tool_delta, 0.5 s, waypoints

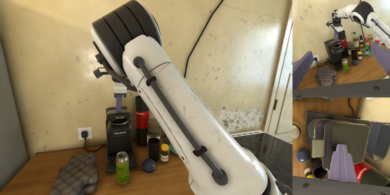R -133 199 611, -15 91 40, -21 -42 88, 0. L -213 0 -63, 23 9 97, 97 3 -23, 128. Camera 1427, 0 23 97, 100 0 0

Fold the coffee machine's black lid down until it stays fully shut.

R499488516500500500500 L500500500
